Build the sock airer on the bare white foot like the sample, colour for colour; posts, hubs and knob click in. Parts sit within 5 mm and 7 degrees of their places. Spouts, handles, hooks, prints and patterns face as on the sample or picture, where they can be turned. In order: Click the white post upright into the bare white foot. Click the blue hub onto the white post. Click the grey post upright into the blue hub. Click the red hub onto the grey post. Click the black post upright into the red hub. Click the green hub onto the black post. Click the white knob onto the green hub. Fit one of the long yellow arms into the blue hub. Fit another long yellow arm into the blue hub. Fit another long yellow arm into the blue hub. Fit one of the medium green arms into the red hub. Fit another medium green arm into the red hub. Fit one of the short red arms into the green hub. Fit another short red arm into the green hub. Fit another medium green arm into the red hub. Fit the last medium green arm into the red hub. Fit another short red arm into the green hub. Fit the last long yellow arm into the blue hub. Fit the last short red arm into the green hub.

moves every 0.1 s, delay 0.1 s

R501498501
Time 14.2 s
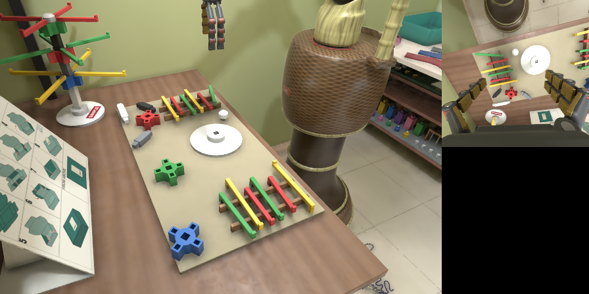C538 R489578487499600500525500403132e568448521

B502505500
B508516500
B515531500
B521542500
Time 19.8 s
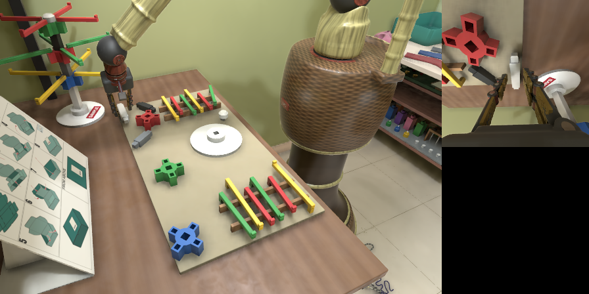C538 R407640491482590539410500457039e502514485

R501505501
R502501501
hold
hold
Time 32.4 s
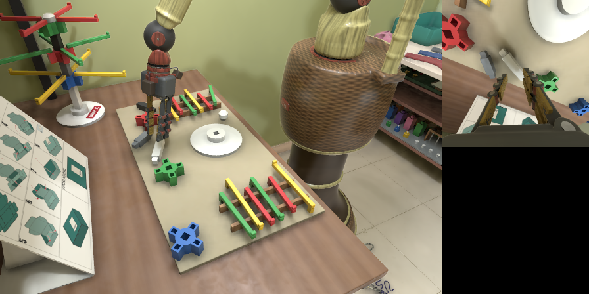C538 R448631442488598482587501450039e519482479

R502505505502467499500
R502504505502474500500
R502504505501481500500
R502503503501488500500
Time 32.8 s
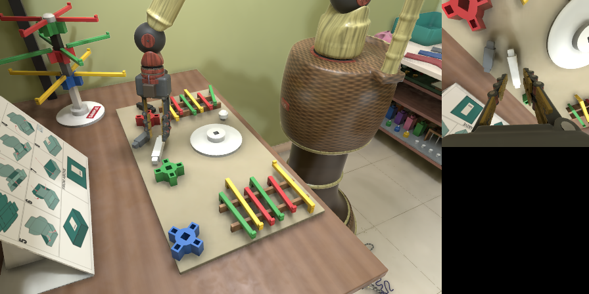C538 R448634444497598482600501490039e515486480

R501503502501493500500
Re491506496
R501500501500499500500
R501499502
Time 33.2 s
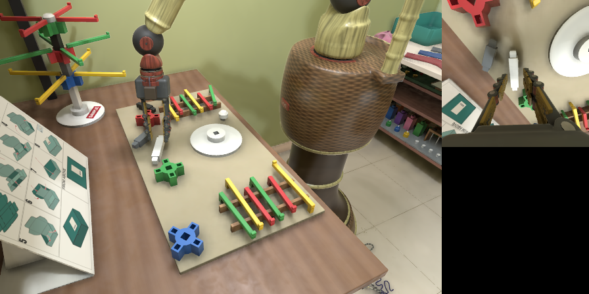C538 R448635444499599483600501499039e514487479

R501500502
hold
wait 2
R499504503
R498510505499500500500
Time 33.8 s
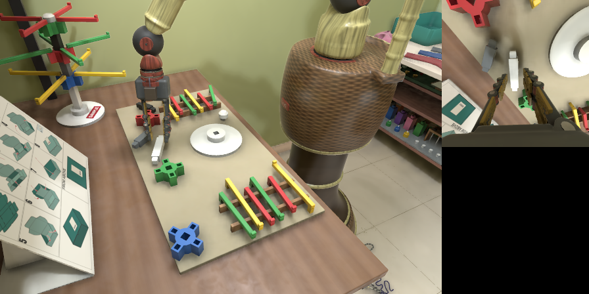C538 R448635444499598483600501499039e513487479

R498516505
R499518504499501500461
R500516502
R501511501
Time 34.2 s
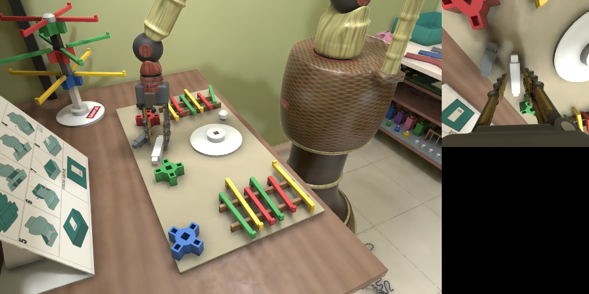C538 R447642445500598482600500499039e511492479

R501505501
hold
hold
hold
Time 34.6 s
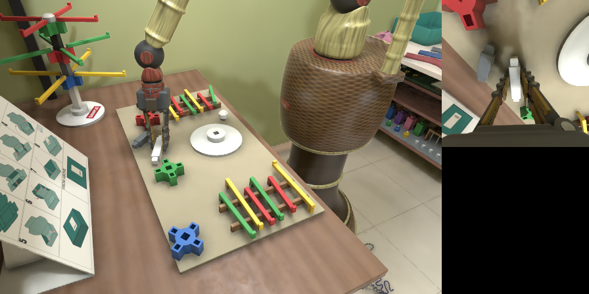C538 R447645445499598482600500498025e509494479

R501489501
R501478501
R504468502502499501500
R511466504506498500500
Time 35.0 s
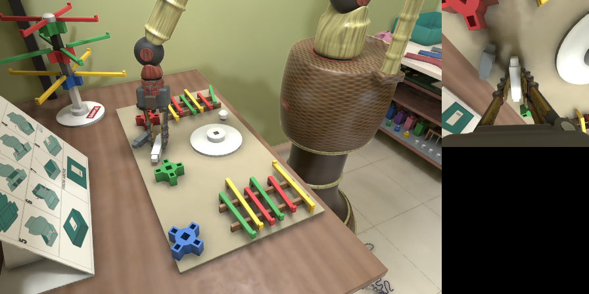C538 R447642445499598482600501498024e511492480

R519469505513495500500
R524474505520493500500
R527479505526491501500
R527481506529491502500
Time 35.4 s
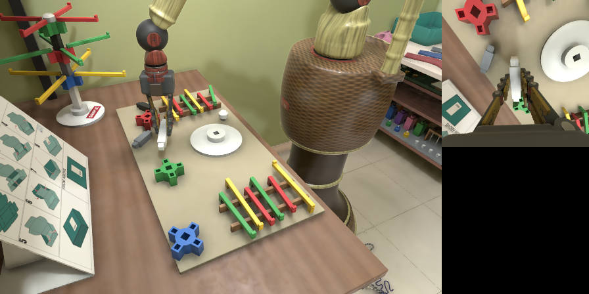C538 R454630447499600497600501505024e519482476

R527482507531490504500
R528484508531490505500
R529485508531490506500
R529485508531490507500
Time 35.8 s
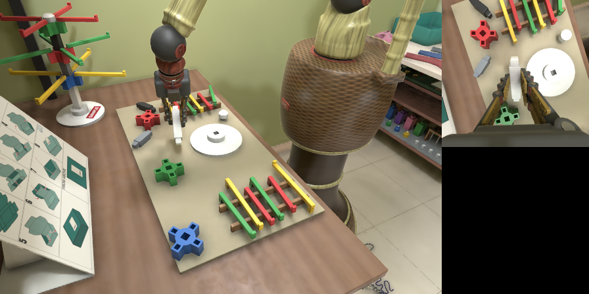C538 R465624449492593536598501518024e528480463

R529486507531490508500
R529488507530490509500
R529490506529490510500
R528490506529490511500
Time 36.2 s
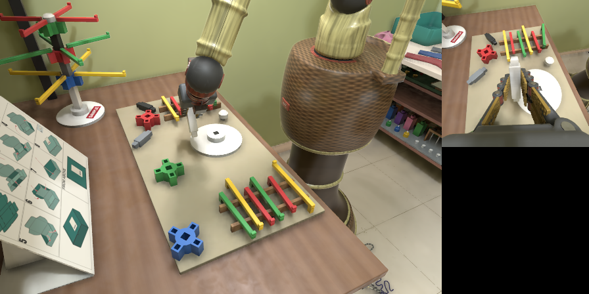C538 R476619452477570568595501532024e536485448

R529493506528490512500
R529496506526491512500
R527501505521492511500
R524506504516494509500
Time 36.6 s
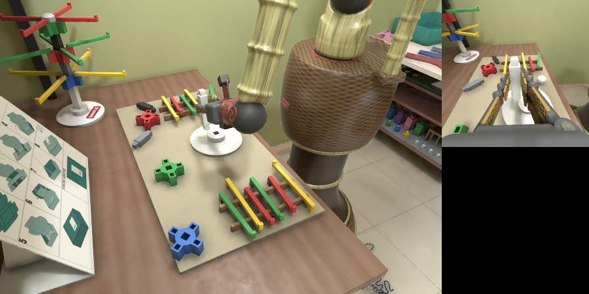C538 R487616453458536583590501544024e544497433

R519509503511496506500
R513510503506498503500
R506507502
R503503502
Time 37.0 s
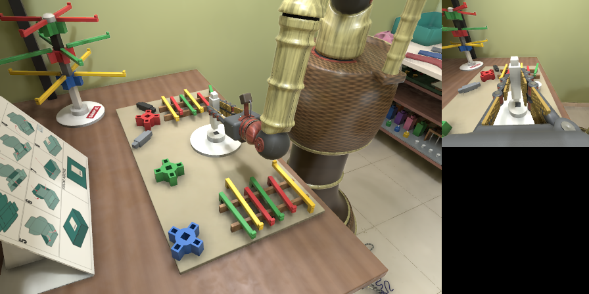C538 R495620454450518585586501550024e548509425

Re496504494
hold
hold
hold
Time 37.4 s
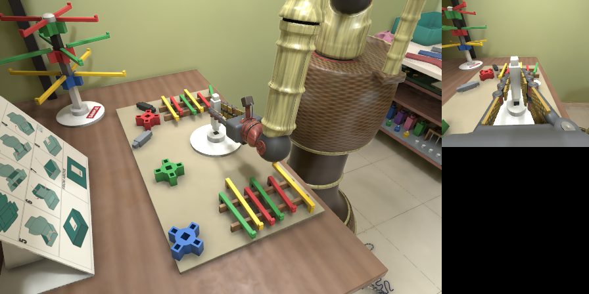C538 R496621454450518585586501550024e548510424

hold
hold
hold
R500499502
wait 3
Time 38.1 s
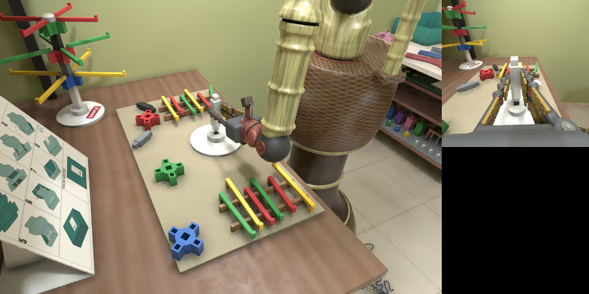C538 R495621454450518585586501550024e548510424

hold
R502500500
R502502499
R502503499
R501503500
R501503501
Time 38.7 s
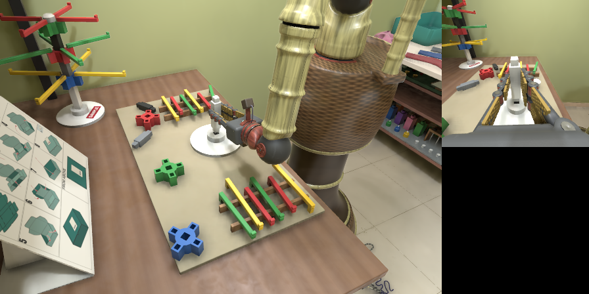C538 R496622454450517585587501550024e548511423

R501504501
R501504501
R500504501
R500504502
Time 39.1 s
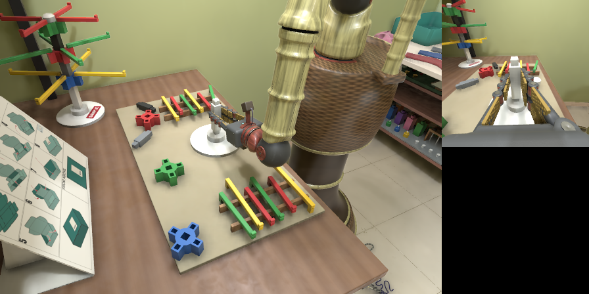C538 R496625453451517585587501550024e548513423

R501504502499500500500
R501504502
R500504501
R500504501
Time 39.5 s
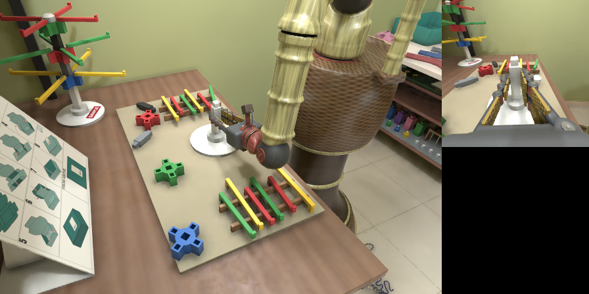C538 R496627454451518585587501550024e547514422

R501504501
R501505501
R500506502
R500499501500500500500
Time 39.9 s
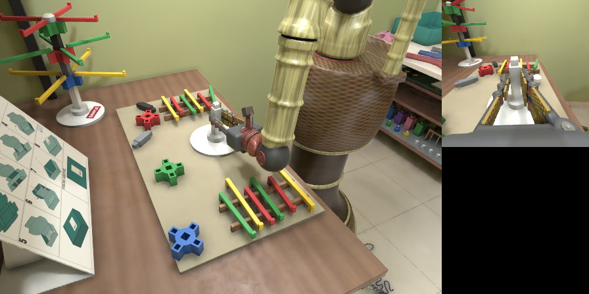C538 R496627453450517585587501550024e547516422

R500499502499500499500
R500499502
hold
hold
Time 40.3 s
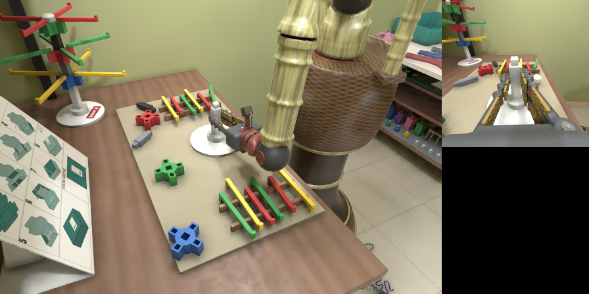C538 R496627453451517585587501550024e547516422

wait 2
R501502502
R501505502
R501507502499500499500
R500509502
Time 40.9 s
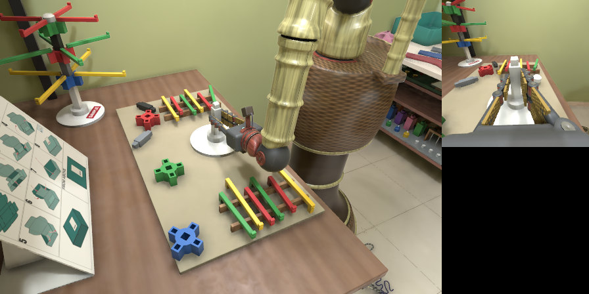C538 R496628453450516585587501550024e547516422

hold
R500509502
hold
hold
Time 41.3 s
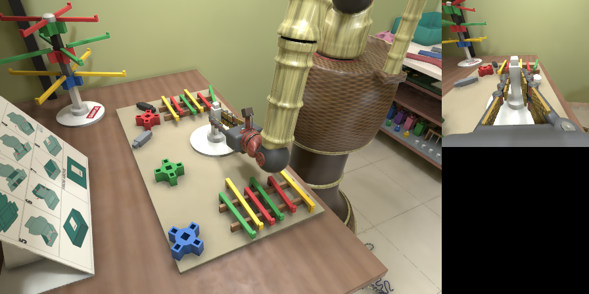C538 R496628453451516585587501550024e547518422

hold
R501505502
R501501502498500499515
R501500502
hold
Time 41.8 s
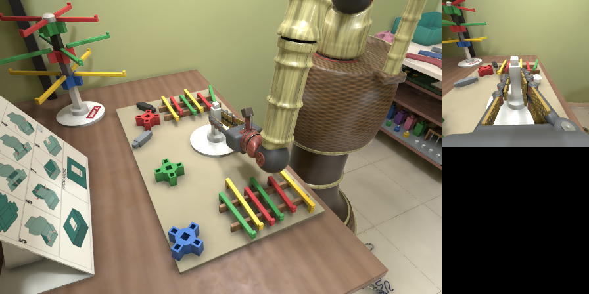C538 R496628453451516585587501550024e547518422

R501499502498500499500
hold
hold
R502498500
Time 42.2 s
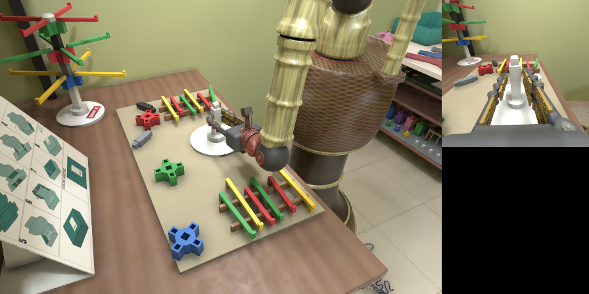C538 R496628454451518585587501550039e547516422

R505497493
R509494484500500500540
R511492474499499500540
R509492466498499499540
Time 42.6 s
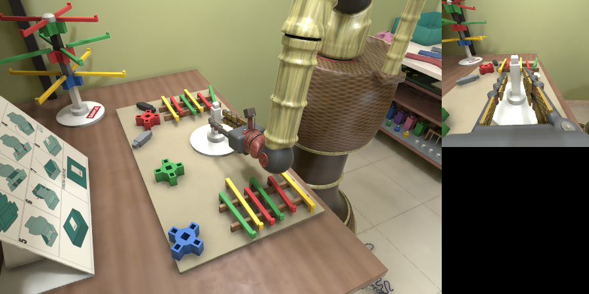C538 R498627449451518585587501550039e549516421

R501494454492497495540
R492496446487494491540
R486496443481491488540
R485499448478490485540
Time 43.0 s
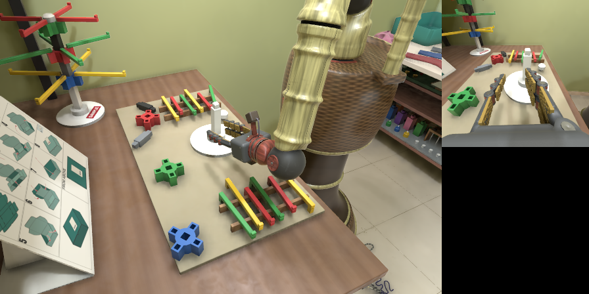C538 R497625430448532579583500555053e555511418

R484499448476489482540
R484500449477489481500
R485501447477489480500
R485502446478488479500
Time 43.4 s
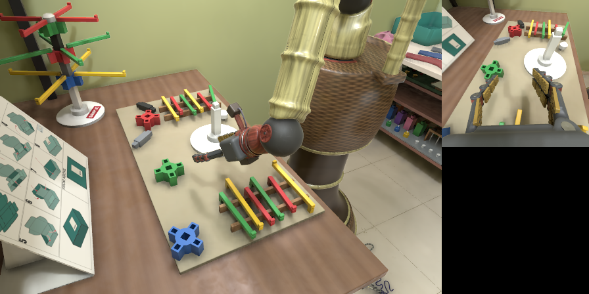C538 R491626408450566556574500567088e556497424

R485502446478488478500
R485502445479488477500
R486503446480489476500
R487504446481489476500
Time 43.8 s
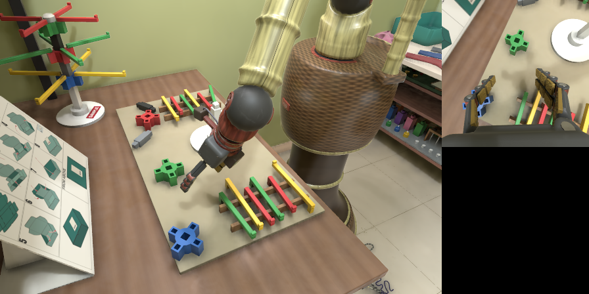C538 R485627386467590527563500578097e550491430

R487506445483489477500
R488508446485490480500
R491511455489493485500
R494512468493496491500
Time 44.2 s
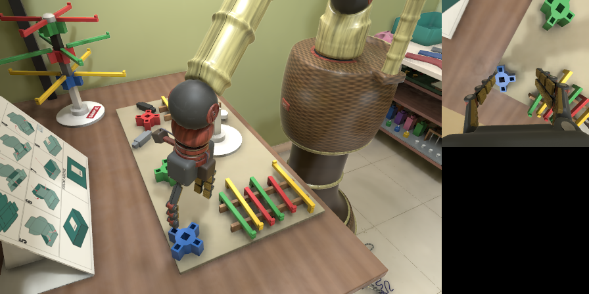C538 R479630363493600504551500586097e540500430

R498511482496498495500
R500508491
R500505498
R500502500
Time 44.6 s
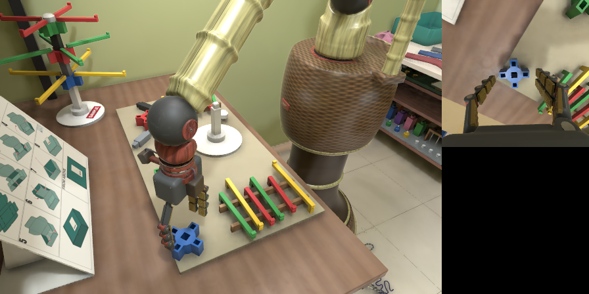C538 R478634356499600500549500587097e535511428

R500500501
R501500501
hold
hold
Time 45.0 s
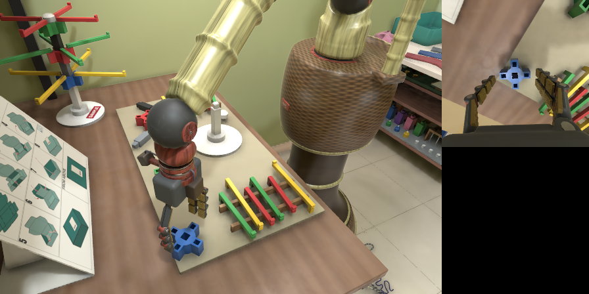C538 R478635355499600500549501587097e535512427

hold
R501505501
R501512501
R501520501
R501522501499500500460
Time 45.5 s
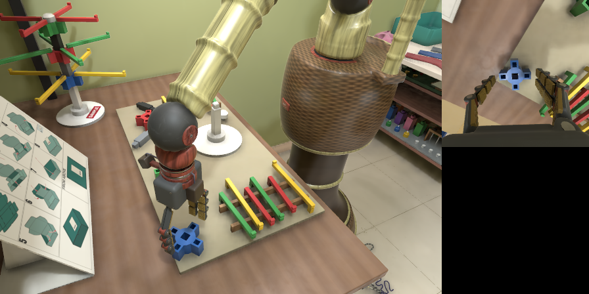C538 R478638355499600500549500587097e535514427

R501519501499500500460
R501513502499500500460
R501505501
R501500502500500500460
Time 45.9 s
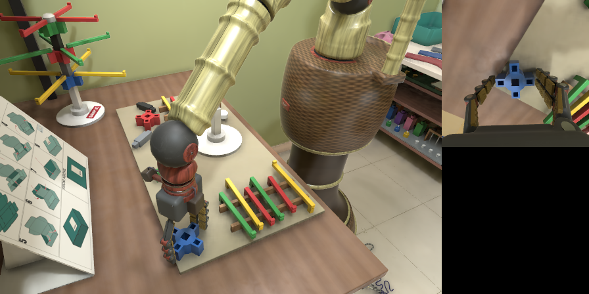C538 R478646355500600499549501587096e534519426

R501497502500500500460
R501497501500500500460
R501497501500500500490
R501498501500500500490
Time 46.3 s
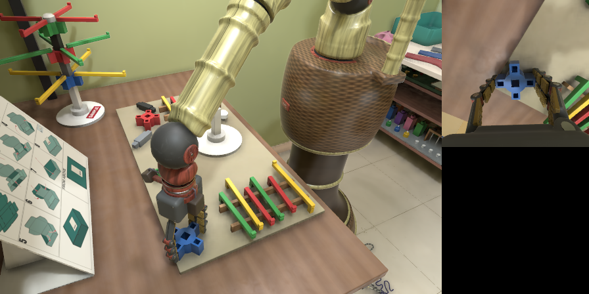C538 R478646355500600499549501587083e534520426

R501498501500500500490
hold
hold
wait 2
R500488502
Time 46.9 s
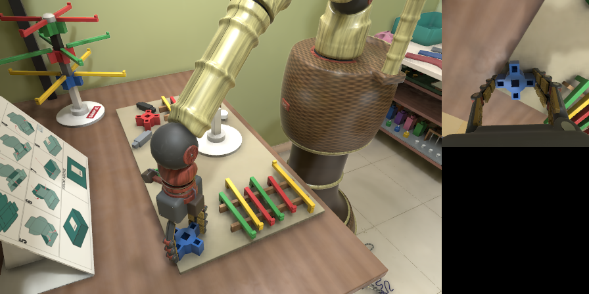C538 R478647355500600500549501587083e534520425

R501478503
R501469508
R504470518
R506470534500502500500
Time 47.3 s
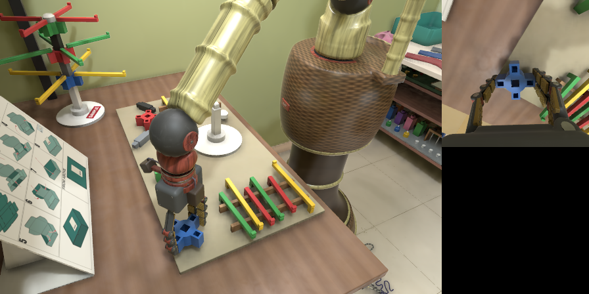C538 R478639357499600499549501587083e534514427

R508470549500505500500
R510470561500508500500
R511471565501510499500
R511473566501511499500
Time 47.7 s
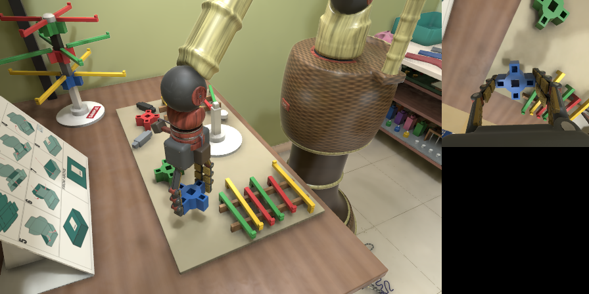C538 R481628377499600498555502583083e536494437

R511475565501512499500
R511475566501512499500
R511474567502513499500
R510474567502513500500
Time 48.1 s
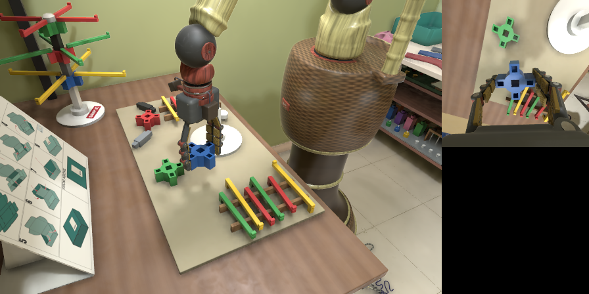C538 R485618403499600498568502573083e540476453

R511475566501512500500
R511475566501512499500
R511475566501512499500
R510478565501511499500
